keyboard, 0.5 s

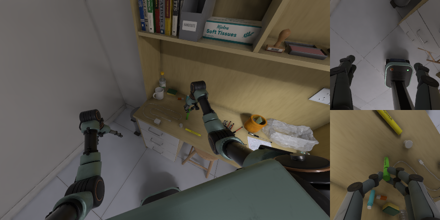R 187 632 542, -2 99 12, -96 2 -28, 3, tips 0 -11 145, 12 13 146, -12 7 146. L -366 670 325, 0 100 0, 96 0 28, 126, tips 0 75 145, 12 -74 147, -12 -74 147. Camera 1512, 0 76 65, 100 0 0

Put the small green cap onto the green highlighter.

R> f4 x3 thumb 0 -9 3 index 0 8 3 middle 0 3 1
